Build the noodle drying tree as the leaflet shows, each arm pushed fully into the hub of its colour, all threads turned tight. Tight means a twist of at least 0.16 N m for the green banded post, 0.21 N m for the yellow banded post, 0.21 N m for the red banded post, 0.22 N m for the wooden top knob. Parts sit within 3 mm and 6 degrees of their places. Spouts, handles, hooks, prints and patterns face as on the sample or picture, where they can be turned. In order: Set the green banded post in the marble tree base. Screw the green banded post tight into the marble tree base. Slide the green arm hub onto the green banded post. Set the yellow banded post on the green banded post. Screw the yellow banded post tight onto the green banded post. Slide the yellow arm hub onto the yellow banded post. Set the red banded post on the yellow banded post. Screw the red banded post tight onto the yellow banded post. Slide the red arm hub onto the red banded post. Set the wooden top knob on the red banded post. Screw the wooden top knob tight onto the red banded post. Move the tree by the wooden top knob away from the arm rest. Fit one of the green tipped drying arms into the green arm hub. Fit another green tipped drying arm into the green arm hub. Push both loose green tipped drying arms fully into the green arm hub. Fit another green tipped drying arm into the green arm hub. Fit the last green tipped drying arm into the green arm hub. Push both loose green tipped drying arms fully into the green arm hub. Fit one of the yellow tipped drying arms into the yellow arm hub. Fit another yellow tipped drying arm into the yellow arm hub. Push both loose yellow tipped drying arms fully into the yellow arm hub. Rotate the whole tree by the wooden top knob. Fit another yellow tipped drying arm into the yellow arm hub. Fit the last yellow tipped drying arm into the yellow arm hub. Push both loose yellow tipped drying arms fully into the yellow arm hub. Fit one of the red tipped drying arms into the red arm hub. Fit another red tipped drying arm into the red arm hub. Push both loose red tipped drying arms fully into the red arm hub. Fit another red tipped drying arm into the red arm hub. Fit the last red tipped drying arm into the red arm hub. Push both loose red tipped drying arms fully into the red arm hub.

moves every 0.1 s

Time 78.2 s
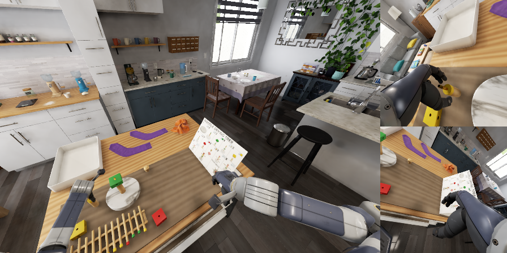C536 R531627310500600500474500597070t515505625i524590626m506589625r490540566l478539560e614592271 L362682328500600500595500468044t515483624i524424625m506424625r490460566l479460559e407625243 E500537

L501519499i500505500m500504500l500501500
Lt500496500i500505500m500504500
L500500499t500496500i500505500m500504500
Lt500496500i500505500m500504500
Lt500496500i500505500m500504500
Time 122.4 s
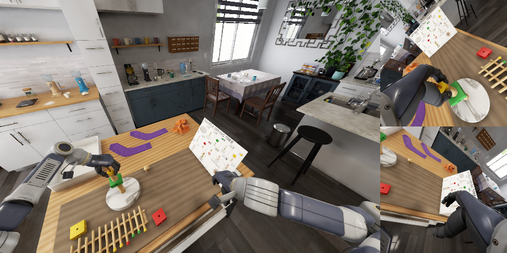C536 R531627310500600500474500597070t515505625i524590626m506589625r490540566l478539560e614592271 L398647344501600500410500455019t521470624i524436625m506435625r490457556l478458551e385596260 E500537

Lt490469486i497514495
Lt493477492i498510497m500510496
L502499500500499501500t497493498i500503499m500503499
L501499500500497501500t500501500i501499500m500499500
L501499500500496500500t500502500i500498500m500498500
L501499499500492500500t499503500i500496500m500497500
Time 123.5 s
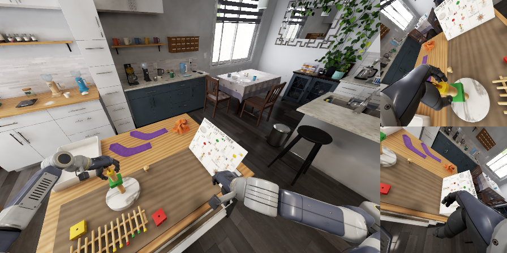C537 R531627310500600500474500597070t515505625i524590626m506589625r490540566l478539560e614592271 L398647344500600500451500413039t516481624i524427625m506427625r490458560l478460554e385601246 E500537

L501498499500472500500t499494501i499504501m500504501r500502506l501501505e501503487
L501499500500486500500
Li500504500m500504500
L500500499500501500500t500495500i500506500m500506500
L501500499500503500500t500495500i500506500m500506500
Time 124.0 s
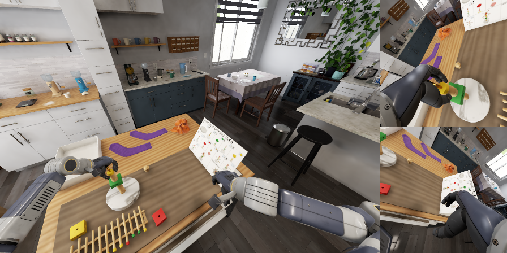C537 R531627310500600500474500597070t515505625i524590626m506589625r490540566l478539560e614592271 L397647344500600500475500403030t515476625i524431626m506431625r490460566l479461559e385602242 E500537

L501499498500503500500t499500500i500505500m500505500
L501499498500505500500t500498499i500502499m500501499
L500499499500514500500t501485496i499507498m500507497r500499498l500499499
L500499499500526500500t502472491i498513496m500513495r500500497l500500498
L500499498500537500500t503465486i497517494m499517493l501500497
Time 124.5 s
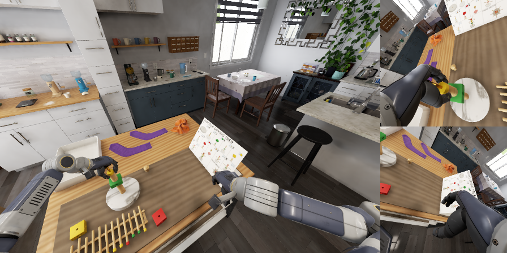C537 R531627310500600500474500597070t515505625i524590626m506589625r490540566l478539560e614592271 L397647344500600500452500412022t517473624i524436626m506435625r490460565l479461558e384601245 E500537

L501499499500544500500t500471489i498515495m500514494r500500497l501500497
L502499499500540500500t496475491m500512495r500500497e499485535
L502499498501531500500t493472489i498518494m501512494r500500497l500500498
L501498498501518500500t492469487m500514493r500500497l500500498
Lt490469487l500500498
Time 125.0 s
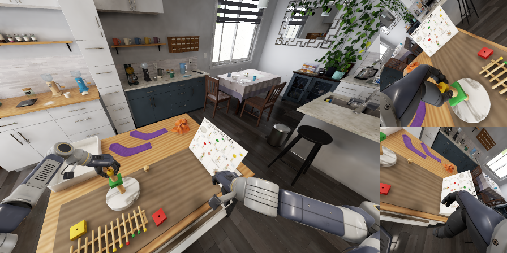C537 R531627310500600500474500597070t515505625i524590626m506589625r490540566l478539560e614592271 L398647343501600500411501455018t524470624i523438625m505437625r491460560l479461555e384595259 E500537

Lt490470487r500499497l500499498
Lt490470487l500499498
Lt497478492i499511496m501511495
L499499501500499501500t497492498i500504499m501504499r500500501l500500501
L499499500500497501500t500501500i500499500m500499500
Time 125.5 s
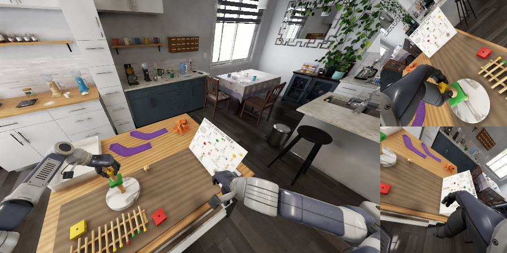C536 R531627310500600500474500597070t515505625i524590626m506589625r490540566l478539560e614592271 L398647344501600500410500456018t524470624i524438625m505436625r491459558l479460552e384595260 E500537

L500499500500495500500t499502500i499498500m499498500r500501501
L499499500500492500500t499503500i499497500m499497500l500501500
L499499499500484501500t499503500i499496500m500496500
L500499499500475501500t495508500i500490500m501492500r500500503l500500502e498507477
L501500498500465500500t493507500i500490500r500500504l500500502
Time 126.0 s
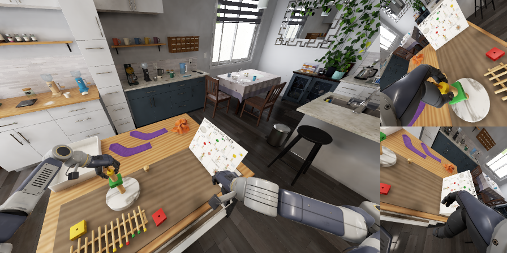C537 R531627310500600500474500597070t515505625i524590626m506589625r490540566l478539560e614592271 L397647344500600499421500439027t524475624i523433625m505432625r491460559l478461553e384598253 E500537

L501500498500458500500t493505500i501494500m501496500r500501503l500499504e501510468
L501499498501461500500i501499500r500500502l500500503
L501498499501469500500t497495500i501503500m501503500r499499504l501501504
L501499500500483500500i500505500m501505500
Li500505500
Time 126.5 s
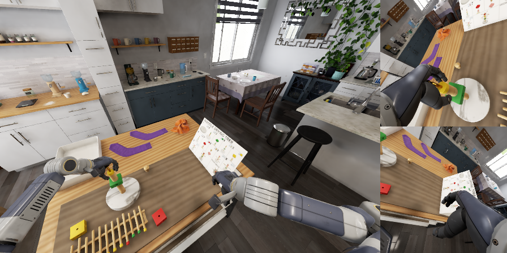C536 R531627310500600500474500597070t515505625i524590626m506589625r490540566l478539560e614592271 L397647344500600500474500403034t515477624i524428625m506429625r490460565l479461559e385602242 E500537

L501500500500501500500t500496500i500505500m500505500
L501499499500503500500t500497500i500505500m500505500
Lt500501500i500505500m500505500
L500499498500503500500t500502500i500505500m500505500
L500500499500512500500i500505500m500500499
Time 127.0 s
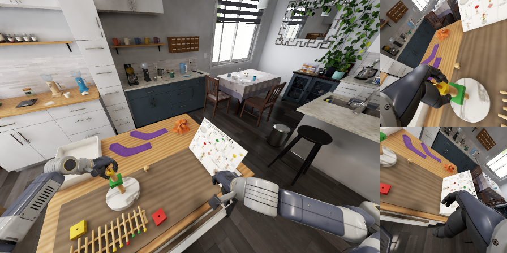C537 R531627310500600500474500597070t515505625i524590626m506589625r490540566l478539560e614592271 L398647344500600500472500404027t515476624i524434626m507434626r490460566l479461560e385602242 E500537

L501500498500524500500t500495499i499503499m500503498
L500500498500536500500t502481495i498508497m499508496r500500498l500499498
L500499498500544500500t503470490i498514494m499514494r500500497l501500497e496485533
L500499499500541500500t502470489i498516494m499515494l501500497
L501498499500533500500t499472490i498517494r500500497l501500497
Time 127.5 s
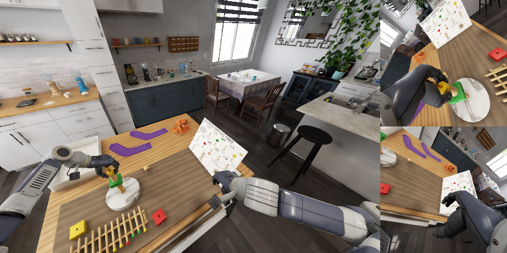C537 R531626310500600500474500597070t515505625i524590626m506589625r490540566l478539560e614592271 L397647344500600499420500441021t521472624i524436625m505437624r490460563l479461557e384596255 E500537

L502498498501520500500t495471489i497517494m500514494r500500497
L502498497501508500500t492471489i497518494l500500498
L501498497t490471489r500500497l500500498
hold
Lt491475491i498515495m501511495l500500498
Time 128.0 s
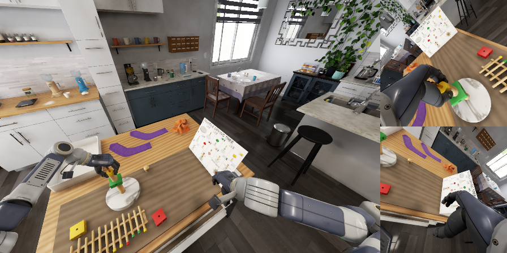C537 R531626310500600500474500597070t515505625i524590626m506589625r490540566l478539560e614592271 L398647344501600500410501456019t523471624i523435625m504438624r490460559l479461554e384595260 E500537

L501498498499498500500t496490497i499507498m501505498r500499500l501500500
L501498498499495500500t500501500i500499500m500499500r500500501l500500501
L501498498500496500500t500502500i500498500m500498500
Lt500503500i500497500m500497500r500500501
Lt500503500i500496500m500497500
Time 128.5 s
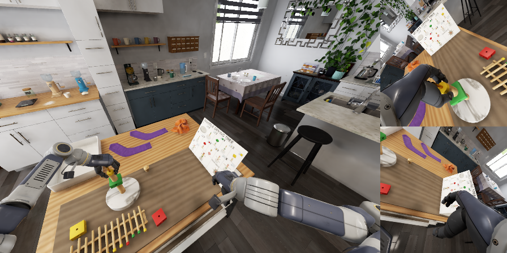C537 R531626310500600500474500597070t515505625i524590626m506589625r490540566l478539560e614592271 L397647344501600500413501451025t523474624i523433625m504435625r490460560l478461554e384595259 E500537

L501498499t497509500i500491500m500489500r500500502l500500502
L501490499t495508500m501487500r500499503l500500504e497493500
L501479499t494506500m502491500r500500504e495488500
L501468499t495502500m502497500e494485501
L501460499500499500500t496501500i500498500m501500500r500500502l501500502e493483501
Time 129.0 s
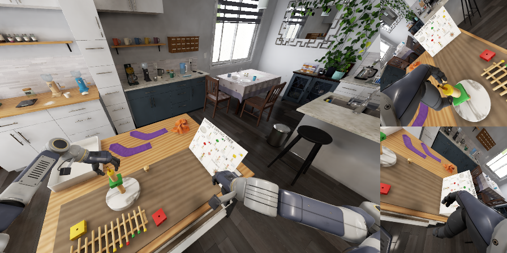C537 R531627310500600500474500597070t515505625i524590626m506589625r490540566l478539560e614592271 L398641344501600500413501451044t518482624i523424626m506423625r490460564l478461558e382591258 E500537

L505459496500492500500i500499500r500500502
L511463493500483500500t499502501i500498500m500499501
L516466491500475500500
L519467490500470500500t500502500i500498500m500498500e492490475
L518471489500468500500
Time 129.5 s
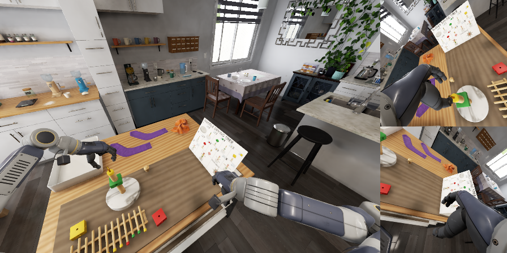C537 R531627310500600500474500597070t515505625i524590626m506589625r490540566l478539560e614592271 L404618341500600500435500424048t515485625i524422626m506422626r490460566l479461560e378586248 E500537

L515477488500468500500t500501500i500498500m500498500
L509486487500468500500t500502500i500498500m500498500
L503496486500467499500t500502500i500498500m500498500
L495508485500467499500t500502500i500498500m500498500e500500482
L489519483500468499500t500502500i500498500m500498500e503506482
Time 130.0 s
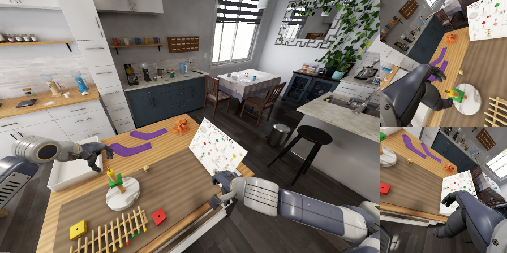C536 R531627310500600500474500597070t515505625i524590626m506589625r490540566l478539560e614592271 L406614334500600500491500400053t515487624i524419625m506419625r490460566l479461560e376583237 E500537

L483528482500468500500t500502500i500498500m500498500e506514482
L479534481500467500500t500502500i500498500m500498500e509521483
L477538481500467500500t500502500i500498500m500498500e512526485
L476539481500468500500t500502500i500498500m500498500e514527488
L476539481499468500500t500502500i500498500m500498500e515526491
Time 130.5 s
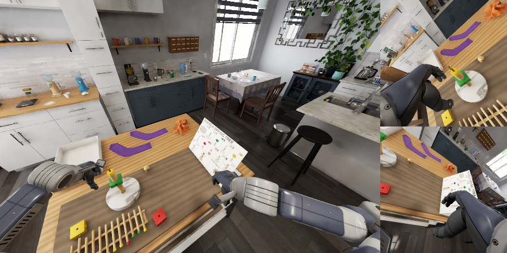C536 R531627310500600500474500597070t515505625i524590626m506589625r490540566l478539560e614592271 L395633325501600500550500414059t515490624i524416625m506416625r490460566l479461560e382594228 E500537

L476538481499467500500t500502500i500498500m500498500e516527495
L476538481500467501500t500502500i500498500m500498500e517527497
L476539481500468501500t500503500i500498500m500498500e517525499
L475539481500468501500i500498500m500498500e518524502
L476537481500469501500e518522505
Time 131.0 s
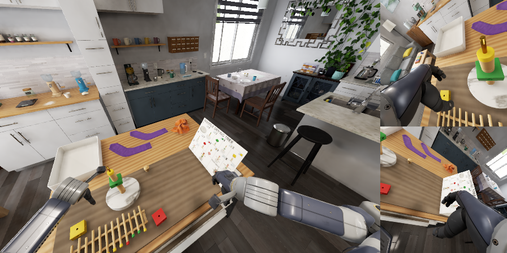C536 R531627310500600500474500597070t515505625i524590626m506589625r490540566l478539560e614592271 L382652316501600500588500453064t515493624i524414626m506414625r490460566l479461560e391609225 E500537

L485525487499479500500
L495509495500492500500
hold
hold
L490516491499486500500t500501500i500499500m500499500
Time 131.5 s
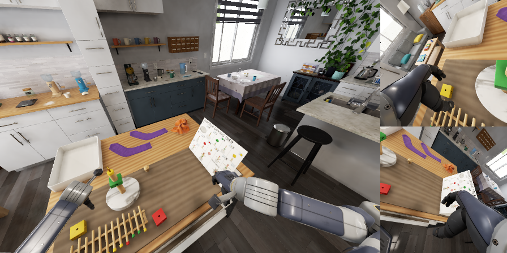C536 R531627310500600500474500597070t515505625i524590626m506589625r490540566l478539560e614592271 L377661311500600500597500477066t515494624i524413626m506413625r490460566l479461560e394613226 E500537

L480533483499472500500t500503500i500498500m500498500
L476539481500468500500i500498500m500498500e514515513
L476539482500468501500t500503500i500497500m500497500e510511516
L476538481500469501500m500498500e508510519
L478535482500471500500m500498500e506507520
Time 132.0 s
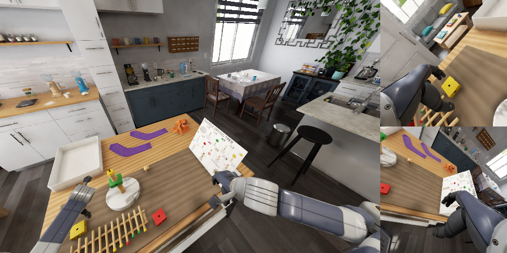C536 R531627310500600500474500597070t515505625i524590626m506589625r490540566l478539560e614592271 L364682302500600500594500534072t515497625i524410626m506410625r490460566l479461560e401620234 E500537

L483527486500476500500t500501500e503504519
L489519489500483501500e501501515
L494510494500491501500
hold
hold
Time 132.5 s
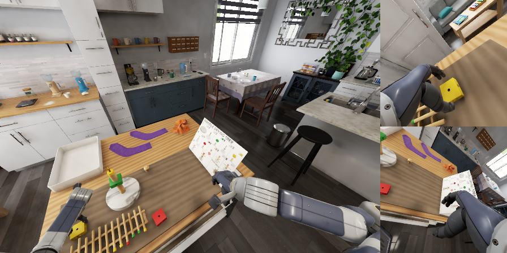C536 R531627310500600500474500597070t515505625i524590626m506589625r490540566l478539560e614592271 L359691298500600500581500558074t515498625i524409626m506409625r490460566l479461560e402621240 E500537

L501498499
L501500499
L501508499
L501515499t500496500i500503500m500504500
L501518499501500500500i500504500m500505500
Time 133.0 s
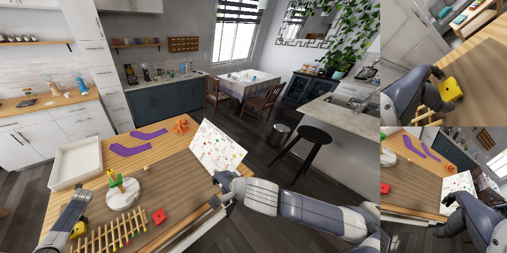C536 R531627310500600500474500597070t515505625i524590626m506589625r490540566l478539560e614592271 L359695298500600500582500558073t515497625i524410626m506409625r490460566l479461560e403621241 E500537

L501516499t500496500i500504500m500505500
L500509499t500496500i500504500m500505500
Lt500496500i500504500m500505500
Lt500496500i500504500m500505500
L501499499t500496500i500505500m500505500
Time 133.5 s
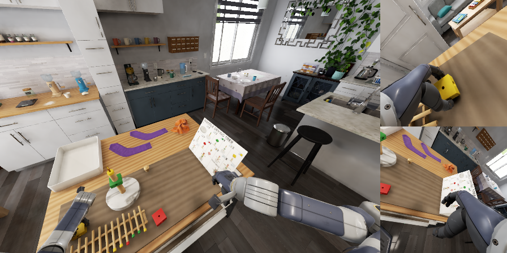C536 R531627310500600500474500597070t515505625i524590626m506589625r490540566l478539560e614592271 L359699298500600500582500558059t515491625i524416626m506417625r490460566l479461560e404622242 E500537

Lt500496500i500505500m500505500
Lt500496500i500505500m500502500
Lt500499500i500501500
Lt500493499i500502499m500503499r500500499l500500499
L500497499t501486498i499505499m500507498r500500497l500500497
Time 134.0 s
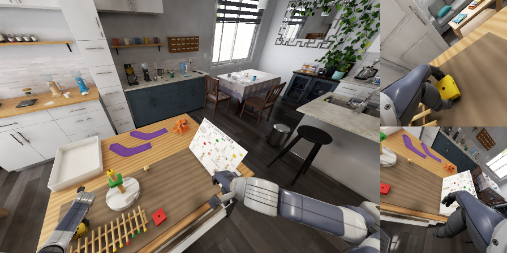C536 R531627310500600500474500597070t515505625i524590626m506589625r490540566l478539560e614592271 L359699298500600500582500558054t515488624i524420625m506420625r490460566l479461559e404622242 E500537

L500488499t501482498i499508499m500509498
L500478499500501500500r500500497
L502473503500506500500t501483498i499511499m500511498r500500497l501499498e494496491
L504471508500512500500l501499498e492494490
L506467515500520500500r500500497l501499498e491493489
